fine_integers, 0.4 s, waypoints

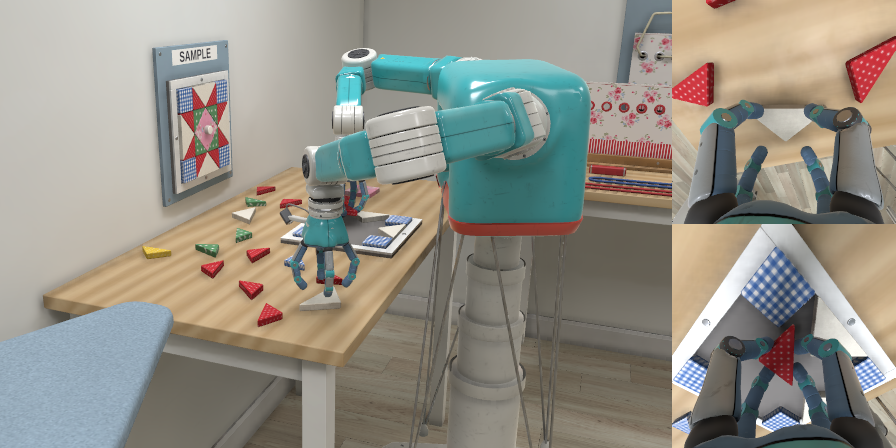R 333 -170 45, -1 0 -100, -95 30 0, 30, tips 0 -24 122, 20 0 121, 0 20 121, -22 0 122. L 353 289 44, 0 0 -100, 23 -97 0, 61, tips 0 37 123, 38 0 123, 0 -37 123, -38 0 123. Base. Camera 265 1468 535, 6 -95 -31, -100 -6 1
33345,-16996,4467,18543,-25275,5,2970,0,-2356,12231,1968,0,12127,0,1954,12137,-2224,0,12196,35282,28857,4425,31202,3599,55,6129,0,3735,12327,3758,0,12348,0,-3733,12347,-3778,0,12321,0,0,0

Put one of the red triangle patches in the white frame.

33302,-16972,4283,18508,-25297,-27,1598,0,44,10831,-431,-500,10729,-400,-442,10786,974,-400,10100,35239,28779,4120,31130,3765,96,6528,0,3985,12327,4008,0,12348,0,-3983,12347,-4028,0,12321,-9,1,-2
